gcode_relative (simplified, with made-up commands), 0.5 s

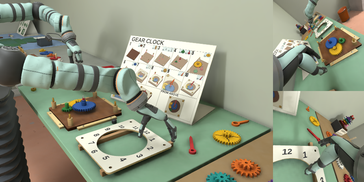R 624 -485 48, 1 0 -100, 87 -49 1, 81, tips 12 -10 103, 20 89 104, 5 90 105. L 454 36 153, 0 -1 -100, -46 89 -1, 22, tips 12 -15 105, 13 -63 105, 5 -36 62. Base. Camera 352 -1130 461, 29 89 -36, 95 -32 -2

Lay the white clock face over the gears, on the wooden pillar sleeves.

T1 G91 G1 X5.6 Y-5.6 Z-9.4 A0.1 B0.0 C-0.2 S80.6
T2 G91 G1 X0.0 Y0.0 Z0.0 A0.0 B0.0 C0.0 S21.7
